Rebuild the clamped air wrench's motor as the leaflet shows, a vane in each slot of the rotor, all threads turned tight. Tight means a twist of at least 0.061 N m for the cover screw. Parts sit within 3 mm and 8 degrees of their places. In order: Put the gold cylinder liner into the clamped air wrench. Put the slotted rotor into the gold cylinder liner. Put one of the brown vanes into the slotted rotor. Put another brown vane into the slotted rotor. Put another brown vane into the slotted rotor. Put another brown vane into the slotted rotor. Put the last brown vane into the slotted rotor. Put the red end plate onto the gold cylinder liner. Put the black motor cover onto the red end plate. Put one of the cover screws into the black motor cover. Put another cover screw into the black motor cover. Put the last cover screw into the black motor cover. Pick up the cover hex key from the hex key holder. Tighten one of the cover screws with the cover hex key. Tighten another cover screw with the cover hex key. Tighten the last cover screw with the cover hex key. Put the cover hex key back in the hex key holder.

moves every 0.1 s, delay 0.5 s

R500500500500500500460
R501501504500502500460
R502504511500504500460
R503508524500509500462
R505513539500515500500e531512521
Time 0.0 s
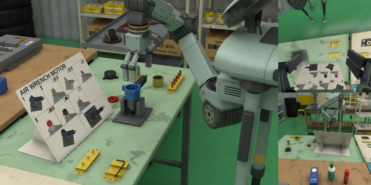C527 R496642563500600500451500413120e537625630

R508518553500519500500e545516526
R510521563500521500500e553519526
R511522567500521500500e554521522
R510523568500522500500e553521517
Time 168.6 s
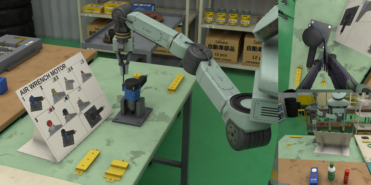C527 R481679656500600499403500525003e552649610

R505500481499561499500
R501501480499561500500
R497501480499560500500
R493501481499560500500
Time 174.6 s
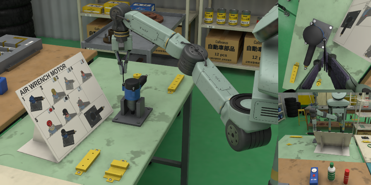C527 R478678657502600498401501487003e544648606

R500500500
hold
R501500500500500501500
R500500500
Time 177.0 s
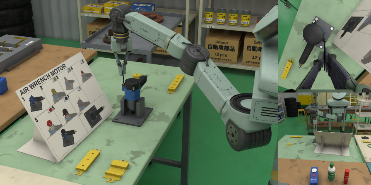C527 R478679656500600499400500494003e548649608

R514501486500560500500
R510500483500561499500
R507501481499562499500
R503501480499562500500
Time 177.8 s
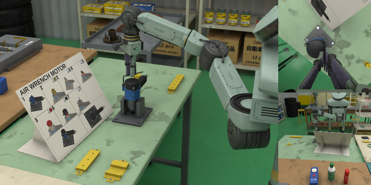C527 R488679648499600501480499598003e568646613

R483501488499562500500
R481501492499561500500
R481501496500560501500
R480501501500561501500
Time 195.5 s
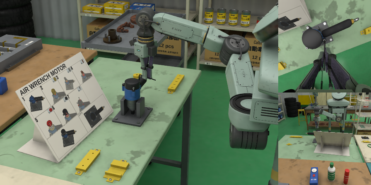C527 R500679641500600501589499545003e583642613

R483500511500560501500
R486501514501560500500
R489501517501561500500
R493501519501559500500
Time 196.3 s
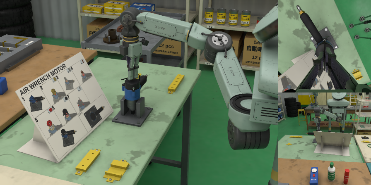C527 R487679645501600500542499409003e567637608

R501500504501511500500
hold
hold
hold
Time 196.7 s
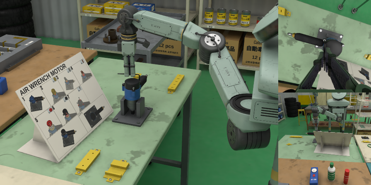C527 R486679651501600499481499402003e562637607

R500499499500496500500
R500498498500492500500
R499496496500487500500
R499496494500482500500
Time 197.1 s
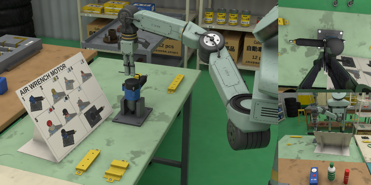C527 R486679652500600500471500404003e562637607

R499498490500471500500
R500500486500460500500
R502500483500451500500
R506500482500446500500
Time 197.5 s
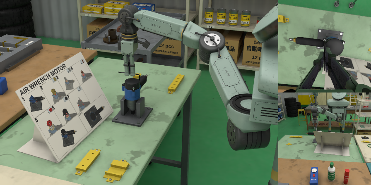C527 R486678651500600500481500402003e563636607

R510500483500443499500
R515500485500441499500
R517500489499442500500
R520500493499441500500
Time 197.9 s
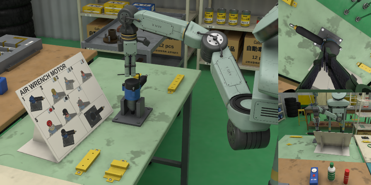C527 R486678646500600501533500406003e566636608

R520500497499442500500
R520500501500442500500
R520500506500441500500
R519500509500442500500
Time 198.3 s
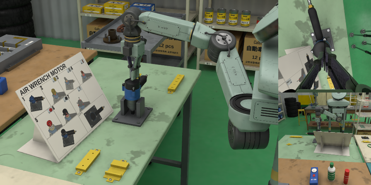C527 R492678640500600501591501460003e575638610

R516500513500441499500
R513500516501441499500
R509500518500441500500
R505501520500442500500
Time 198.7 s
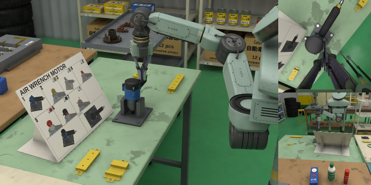C527 R500678640499600501592501539003e583642612

R501501520500442500500e491504502
R497501520501442500500e488498500
R493499519501442500500
R489499517501441500500
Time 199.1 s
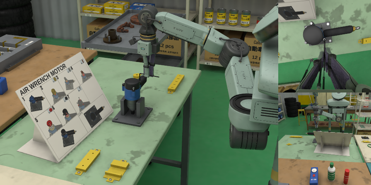C527 R506678646499600500532500595003e585647615

R486501514501442500500
R484501512501442501500
R482500508501442501500
R480500503501443500500
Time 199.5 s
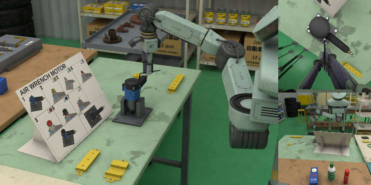C527 R504677655499600499443501582003e580648615

R482500500501450500500
R484500498500457500500
R490500498500470500500
R493500498500479500500
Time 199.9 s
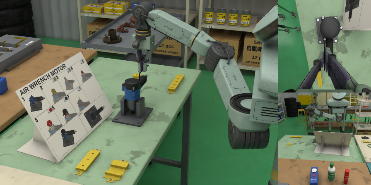C527 R498678659499600499403500524003e569650615

R496500498501488500500
R497500499500493500500
R499500499500497500500
hold
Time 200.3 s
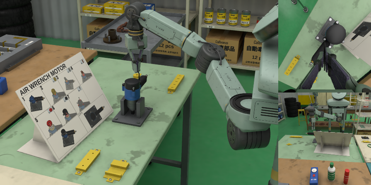C527 R492678659500600499407500464003e562650613

hold
hold
R502500500500504500500
R504501500500508500500
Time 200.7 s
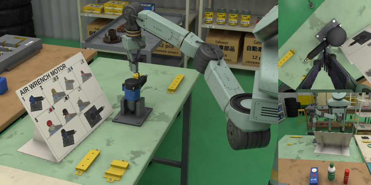C527 R491678658501600499412500453003e560650613

R505502500500510500500
R503502500500508500500
R502501500500507500500
R502501501500507500500
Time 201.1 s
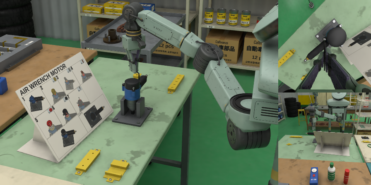C527 R491678658501600499411500454003e561650613

R503502501500508500500
R503502501500507500500
R502501501500505500500
R501500501500503499500
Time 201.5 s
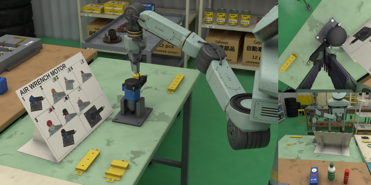C527 R492678658500600499406500465003e563650614

hold
R500500500
hold
hold
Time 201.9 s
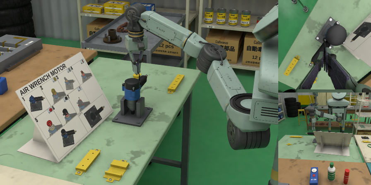C527 R493679659500600499403500475003e564651614

R504500501500511500500
R508500501500523500500
R513500501500536500500
R515500499500545500500
R518500495500554500500
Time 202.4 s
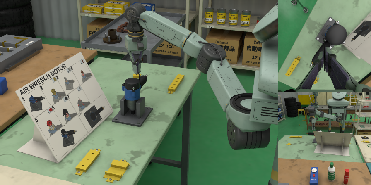C527 R493679659501600499403501476003e564651614

R517500491500558499500
R515500487500560499500
R513500485499560499500
R509500482499561500500
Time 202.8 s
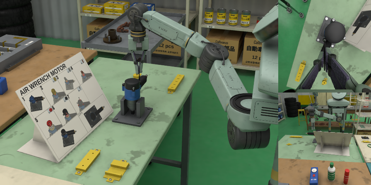C527 R497679659500600499401500512003e569650615

R505500481499561499500
R500500480499561499500
R496500480499561500500
R492500482499561500500
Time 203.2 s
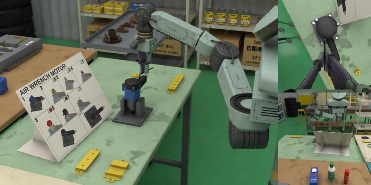C527 R504679655499600500442500581003e580649615

R488500484499560500500
R485500487499560500500e490498499
R483500490499560501500e486500501
R481500495499561501500e484496498
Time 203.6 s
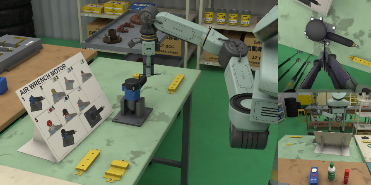C527 R505679647499600500524500597003e586645614

R479501498500561500500
R480501503501561500500
R481501507501561500500
R483500512500561501500e480498497
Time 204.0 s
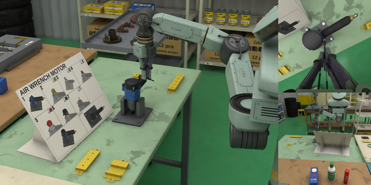C527 R500679641500600501589500546003e582642613

R486501514501560501500e481505501
R490501517501560501500e483503500
R493501519501560500500e483501497
R497501518500553500500
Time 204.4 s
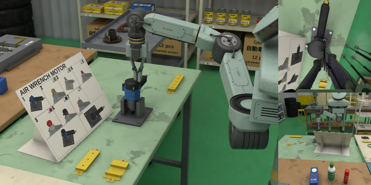C527 R492679640500600501593500463003e573638610

R500501515501544500500
R502501511501531500500
R502501507501521500500
R502501504500511500500
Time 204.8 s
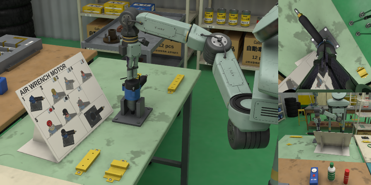C527 R487679646500600500533500406003e565639609

R501501502
hold
hold
R500499499501496500500
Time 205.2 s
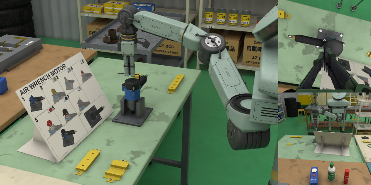C527 R486679651500600500477500403003e562639608

R500498497501492500500
R500496496501487500500
R499496494500482500500
R499498490500471499500
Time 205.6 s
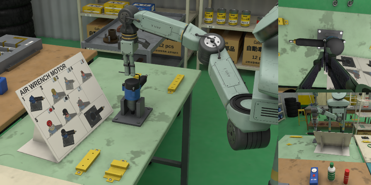C527 R486679652500600500471500404003e562639608

R499500486500460499500
R502500483500451500500
R506499482499445500500
R511499483499442500500
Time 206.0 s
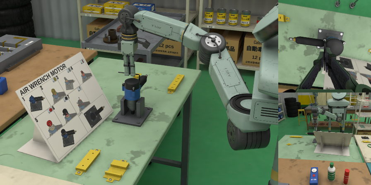C527 R486678651500600501487501401003e563638608

R514500486499443500500
R517501489500442500500
R519500492500442500500
R520500496500441500500
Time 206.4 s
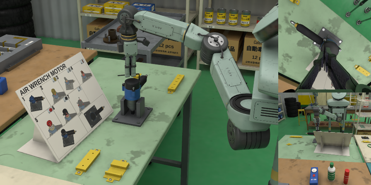C527 R487678644500600501551501414003e568639610

R520500501499442500500
R519500506499442499500
R519501509500442500500
R516500513500442500500
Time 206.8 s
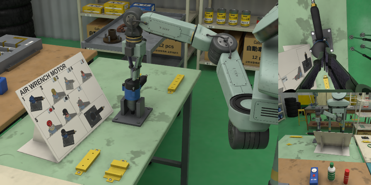C527 R493678640499600501595501469003e577641612

R513500516500441500500
R509500518500441500500e500501501
R506501519501441500500e498500500
R502499521501441500500e491502501
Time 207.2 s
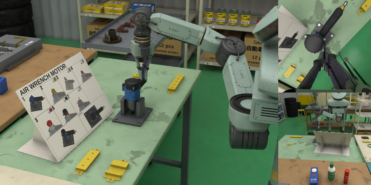C527 R502678641499600500582501558003e584646614

R497500521501440500500
R493501519501441500500e483499500
R489501517501441500500e481495497
R486499514501442500500
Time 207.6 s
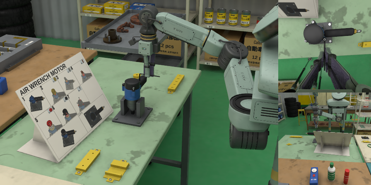C527 R506678648499600499514501599003e584648615

R483499512501442500500
R481501509500441500500
R480501505500442500500
R483500500501450501500
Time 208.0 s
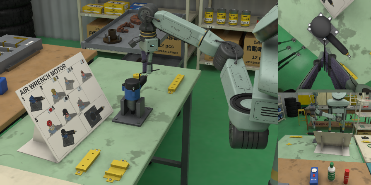C527 R504678655500600498444501583003e577649615

R485499497501457501500
R489500497500469500500
R493500497500479500500
R496500499500488500500
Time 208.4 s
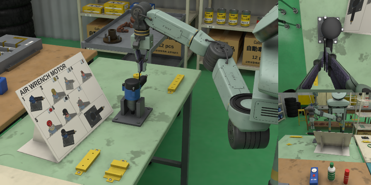C527 R497678660501600498401501515003e566649614

R498500499500493500500
R499500500500497500500
hold
hold
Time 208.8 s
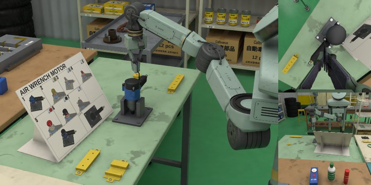C527 R492678659501600499408501461003e561650613

hold
R502501499500505500500
R504502499500511500500
R505502500500512500500
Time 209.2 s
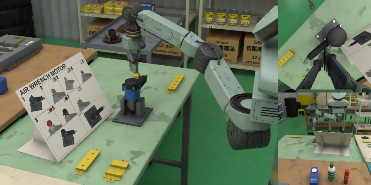C527 R491678659501600499412500453003e561650613

R503501500500509500500
R502501501500507500500
R503502501500507500500
R503502501500507500500
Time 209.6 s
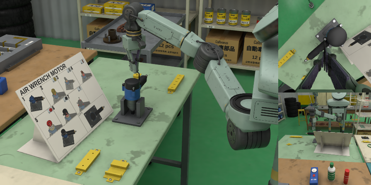C527 R492678658501600499410500457003e562650613

R503502501500507500500
R501501500500505499500
R501501500500503499500
hold
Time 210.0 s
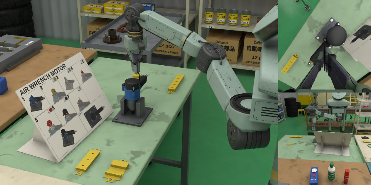C527 R493679658501600499405500469003e564650614

R501501500500501500500
hold
R500501500
R500501500500501500500
